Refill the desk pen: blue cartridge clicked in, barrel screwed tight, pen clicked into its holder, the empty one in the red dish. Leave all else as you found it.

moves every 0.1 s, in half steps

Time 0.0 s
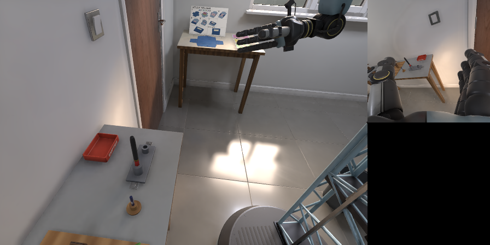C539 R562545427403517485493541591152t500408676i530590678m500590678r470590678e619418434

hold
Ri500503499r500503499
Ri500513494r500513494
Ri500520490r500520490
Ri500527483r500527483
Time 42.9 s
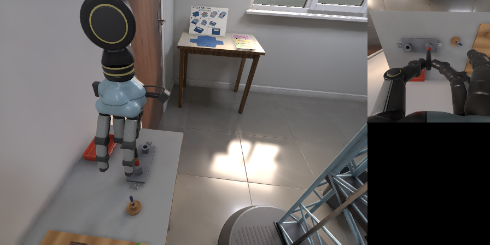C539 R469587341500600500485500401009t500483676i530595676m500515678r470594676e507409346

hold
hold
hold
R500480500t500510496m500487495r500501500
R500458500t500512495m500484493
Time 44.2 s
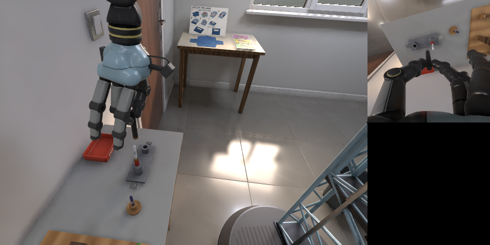C539 R471574347494600497457494410008t500483675i530595676m500515678r470594676e517395352

R517564560486566514500
R517574558484566514500
R519578558484562513500
R516578552485554510500
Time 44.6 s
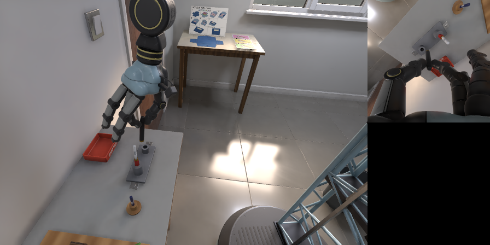C539 R474588359483598492423481438008t500483675i530595676m500515678r470594676e516407367

R511566537489540508500
R507552521493526505500
R503528508
R502510502498504502500
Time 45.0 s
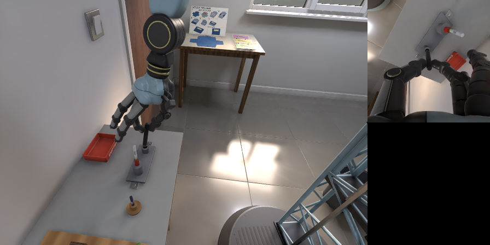C539 R475597363478597491415477452008t500483675i530595676m500515678r470594676e517417377

hold
hold
hold
hold
R500500500
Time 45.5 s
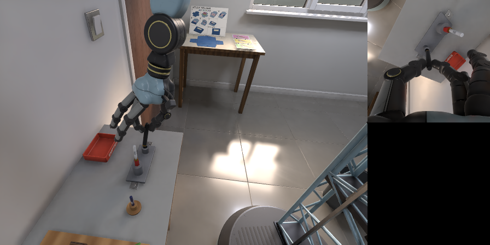C539 R475597363478597490415476453008t500483675i530595676m500515678r470594676e517417378

hold
hold
R504506499497500505500
R506508499494500511500
R508508503493500509500
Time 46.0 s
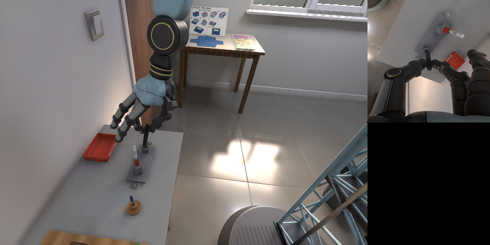C539 R475598362475596489416473453008t500483675i530595676m500515678r470594676e520419382

R505504503
R502504502
R502504500
R505504503
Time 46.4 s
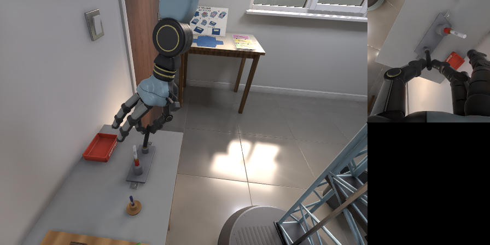C539 R476599363473595487417470454008t500483675i530595676m500515678r470594676e522421386

R505504503
hold
R502504500
hold
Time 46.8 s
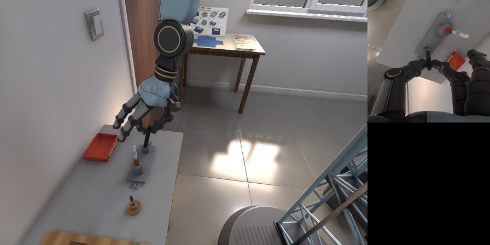C539 R477600363473595487417470454008t500483675i530595676m500515678r470594676e522422387

hold
hold
R500500498
hold
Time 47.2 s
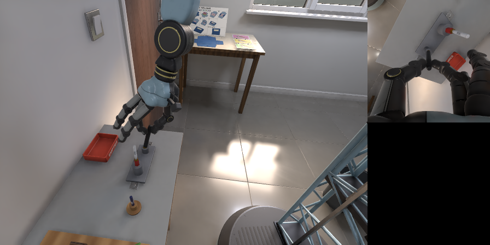C539 R477600363473595487417470454008t500483675i530595676m500515678r470594676e522422387

R500500500
R500500500502500498500
R493502495505500491500
R484502490510500482500
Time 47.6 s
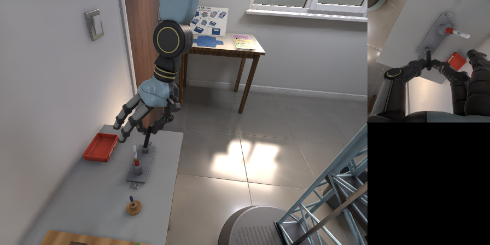C539 R477600363475596488416473453008t500483675i530595676m500515678r470594676e520421384

R478504487513500478500
R480506487513500478500
R484510490512500482500
R487510494508500487500
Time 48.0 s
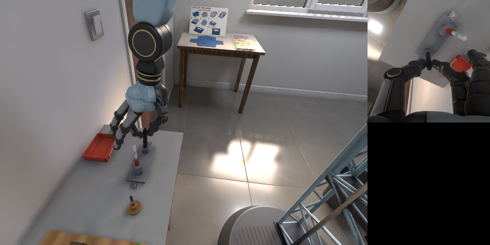C539 R473602361489599495413488452008t500484675i530595676m500515678r470594676e509420364

R491512495506500489500
R495512497505500491500
hold
hold
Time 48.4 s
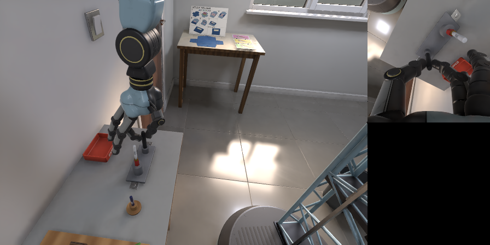C539 R472604361495600498413495451008t500484675i530595676m500515678r470594676e505423357

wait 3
Rt500506498m500490496
Rt500501500m500499500
Rt500499500m500501500
R500498500
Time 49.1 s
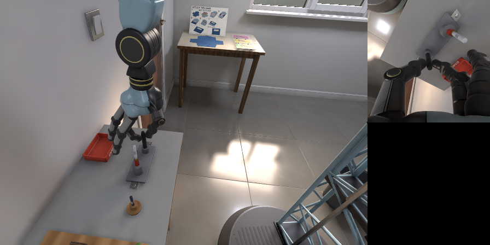C539 R472604361495600499413495451011t500482676i530595676m500517679r470594676e505423357

R500480500t500499500
R500460500t500499500m500500499e511464490
R499450496497506505500t500495499m500504499e519454503
R499454490493514507500t500491499i500514493m500508499r500514493
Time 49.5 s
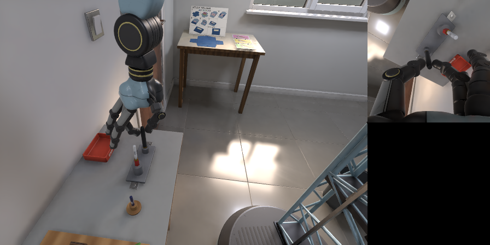C539 R472596360493600497412492454016t500480675i530595676m500519678r470595676e507417356

R500464486483524511500t500493500i500520489m500506500r500517491
R499476480475534512500t500497500i500522486m500503500r500517490
R501482478472538514500t500500501i500515489r500516489
R498486476469538513500i500510492r500513490
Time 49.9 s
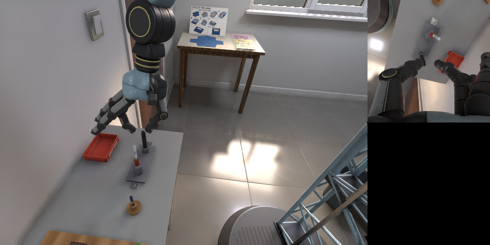C539 R472591355483597485405480477025t500475676i530619661m500523678r470617663e516413372

R498490476467536511500i500506495r500509492
R499492478467536509500i500504497r500505496
R498496476462536506500
R498498474460536504500i500501499r500501499
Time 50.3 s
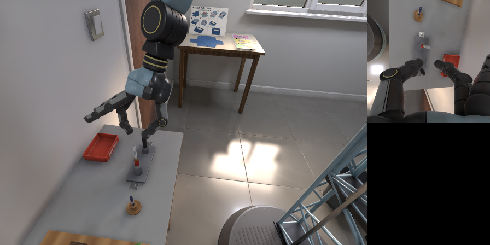C539 R471590350473591470404474507025t500475676i530625657m500523678r470625657e529420395

R498502472454540501500
R497504468447542498500r500501499
R496510470447538494500i500503497r500503497
R497518476455530495500r500503497
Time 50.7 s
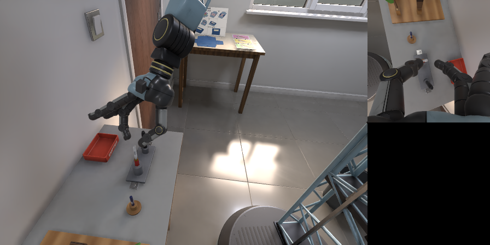C539 R470591343465579450409485540025t500475676i530622660m500523678r470622660e546439417

R498520484469520496500r500504496
R499512490
R499502496494502501500
R500500500498500500500
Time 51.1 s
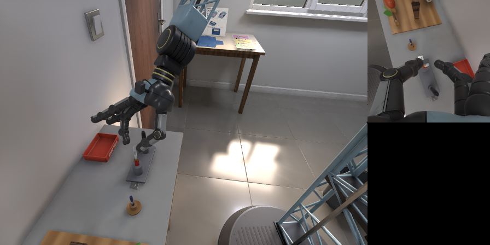C539 R470593341463574444412491547025t500475676i530622659m500523678r470621660e553450423

hold
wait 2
R500500498
hold
hold
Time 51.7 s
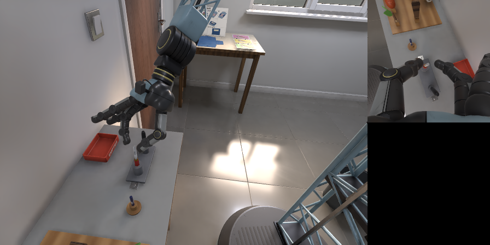C539 R470593341463574444412491547025t500475676i530622659m500523678r470621660e553450423

hold
R500512500t500503500i500503497m500497500r500503497
R502522498t500505500m500496500
R502530498t500505500m500496500
R500526498t500505500i500503497m500496500
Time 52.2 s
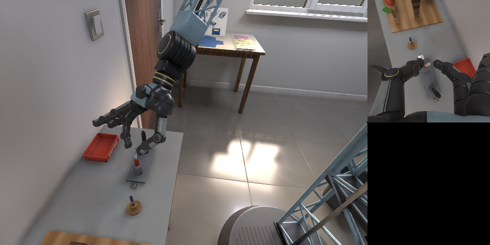C539 R470597341463574444412491547018t500479676i530621660m500520678r470621661e553454423

R500516500t500505500m500496500
R500506500t500505500m500496500
Rt500505500m500496500
Rt500505500m500495500
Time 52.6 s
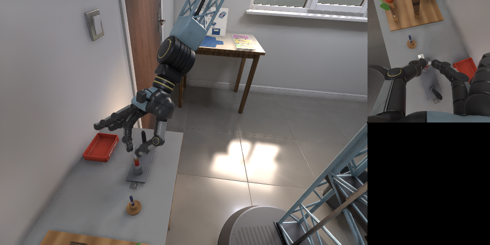C539 R470599341463574444412491547008t500484676i530621660m500516678r470620661e553456423

Rt500500499m500495500
Rt500499500m500499500
Rt500504498i500503497m500495498r500503497
Rt500509497i500499500m500491496r500499500
